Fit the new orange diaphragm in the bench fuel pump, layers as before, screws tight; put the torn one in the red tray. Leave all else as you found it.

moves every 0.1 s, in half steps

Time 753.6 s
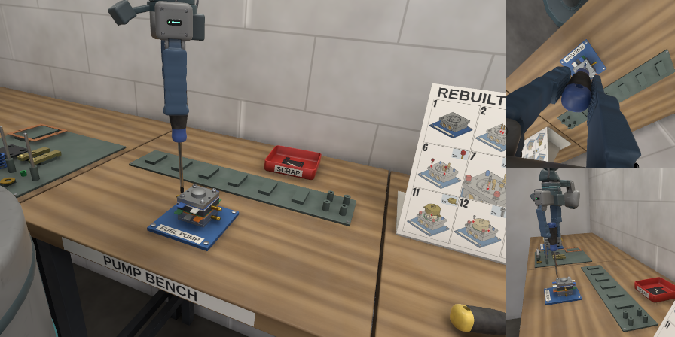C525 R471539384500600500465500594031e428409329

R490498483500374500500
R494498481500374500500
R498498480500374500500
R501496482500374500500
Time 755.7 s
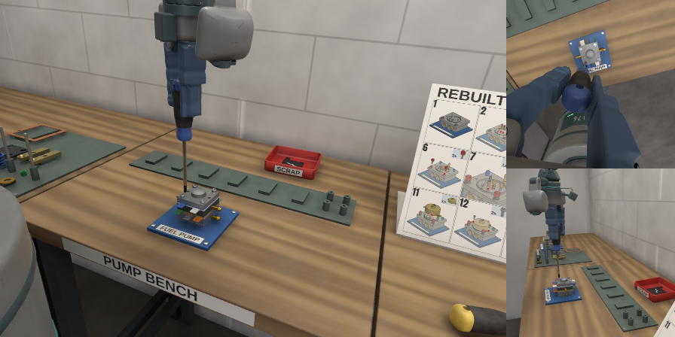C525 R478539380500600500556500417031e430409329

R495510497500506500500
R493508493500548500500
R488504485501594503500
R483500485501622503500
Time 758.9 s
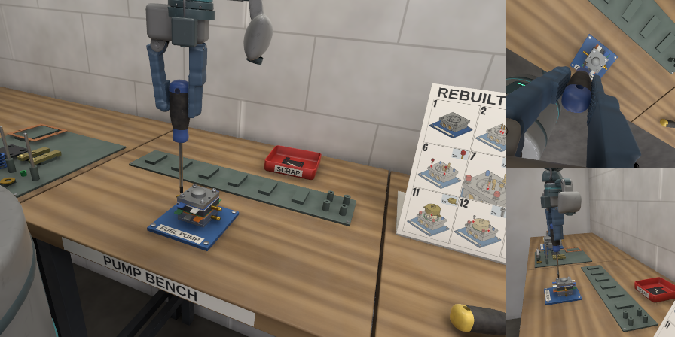C525 R478540383499600500600501492031e431410330

R488492509500404498500
R483496511500378500500
R481496508500374500500
R480498503503376499500
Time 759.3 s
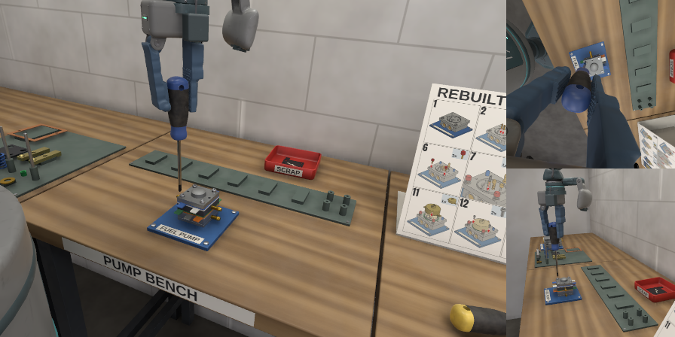C525 R476539385500600500583500556031e430409331

R480498499503376500500
R479498496503374500500
R481496493500374500500
R483496487500374500500
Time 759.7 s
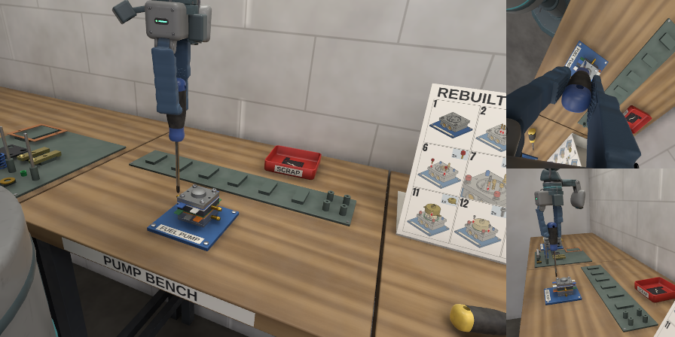C525 R472539385500600500498500600031e428409329

R486498484500374500500
R490498481502374500500
R494498481500374500500
R498498480500374500500
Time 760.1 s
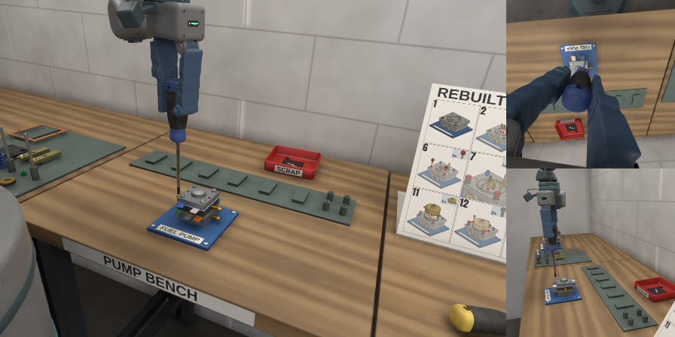C525 R470539382499600500421499561031e426408327

R501498482502372499500
R506496484502372499500
R509496484500374498500
R512498488500374498500
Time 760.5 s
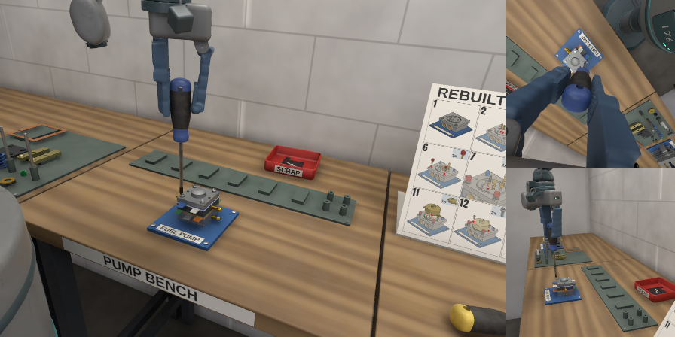C525 R471538378499600500403499476031e426408326

R515498491501374498500
R516498495501374498500
R518498497501374498500
R517496502500374497500
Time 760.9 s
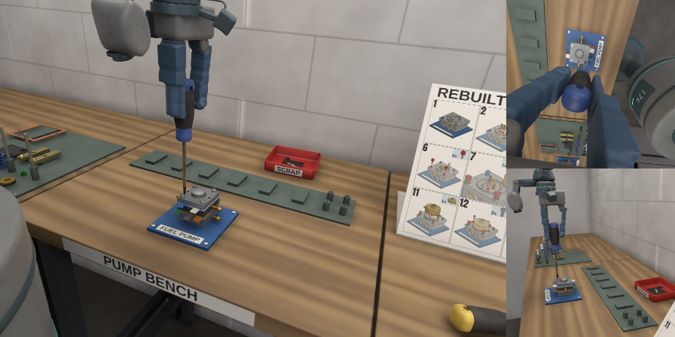C525 R475539377499600500458500409031e428408326

R513496505501382497500
R507498503502422498500
hold
R498498498500494500500
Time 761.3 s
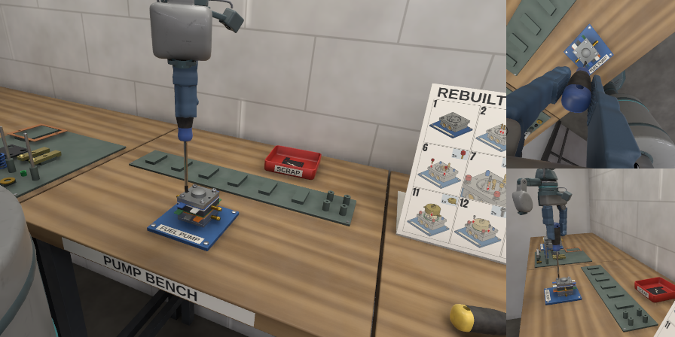C525 R477539378500600500514500401031e429408327

hold
hold
R496498499
R496500499
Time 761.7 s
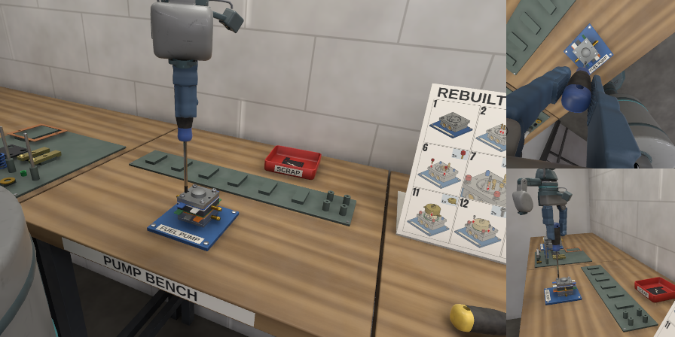C525 R477539378500600500515500401031e429409327

R496506499
R496510499500508500500
R490508496500550500500
R485502494500594500500
